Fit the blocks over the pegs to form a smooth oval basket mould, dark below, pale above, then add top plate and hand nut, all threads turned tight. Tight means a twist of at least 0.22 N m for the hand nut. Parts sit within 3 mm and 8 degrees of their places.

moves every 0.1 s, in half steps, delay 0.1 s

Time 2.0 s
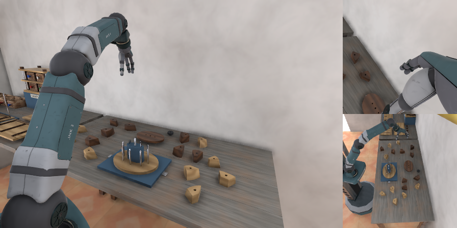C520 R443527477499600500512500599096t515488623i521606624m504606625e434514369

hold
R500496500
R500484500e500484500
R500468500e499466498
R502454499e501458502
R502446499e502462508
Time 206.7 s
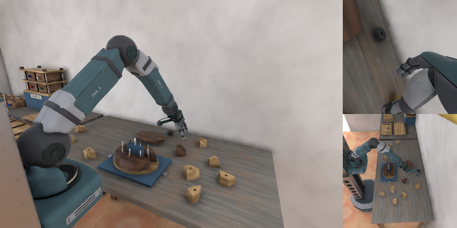C520 R521611476540592496517497599070t515504624i524589625m507590626e460502398

R497490468523538524500
R497490463527542527500
R498492461528544529500
R498496459528546531500
R497496462530546530500
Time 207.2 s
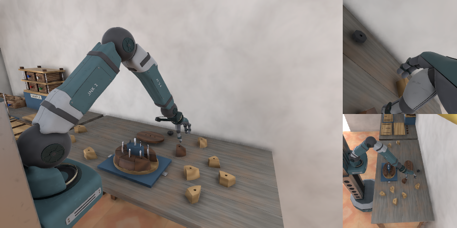C520 R520609467518598507554484583071t515503624i524590625m507590626e460497392

R496498460530544530500
R496500460529544528500
R496504460532544529500
R493506459532544529500
R491506460532542529500
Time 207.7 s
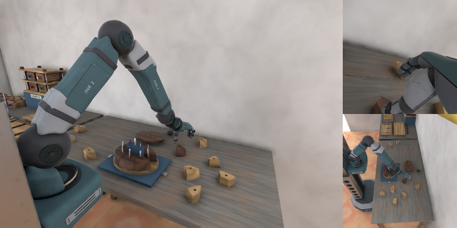C520 R518609458500595533586484548071t515503624i524590625m507590626e460494387

R491508460531542527500
R493512463530538525500
R494514470524530522500
R496514478519522515500
R497512486512514510500
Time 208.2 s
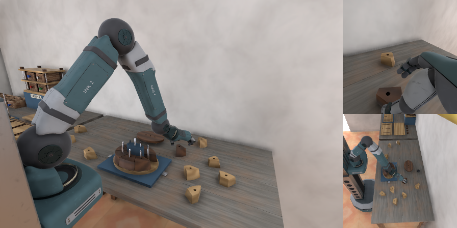C520 R515611450494582557599497513071t515503624i524590625m507590626e461493385

R499512494504506504500
R501508497501502502500
hold
hold
hold
R500506500t501506500i500494500m500495500
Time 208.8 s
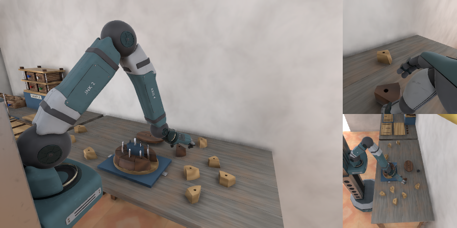C520 R515613448495579561600500509071t515503624i524590625m507590626e462494385

R500514500
R500524500502500499500i500494500m500495500
R498530501t500505500i500494500m500495500
R498526501t500505500i500495500m500495500
R500518500i500495500m500495500
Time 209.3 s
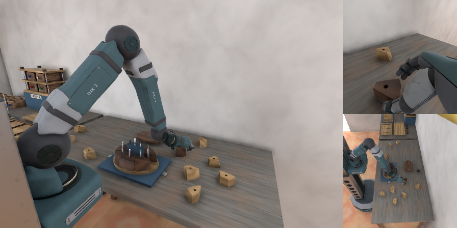C520 R515618448495579561600500509059t515509624i524582625m507584626e465497388

Rt500504500i500495500m500494499
Rt500504500i500495500m500494499
R500500500t500504500i500495500m500495500
Rt500499500i500501500m500496500
Rt500502500i500499500m499500500
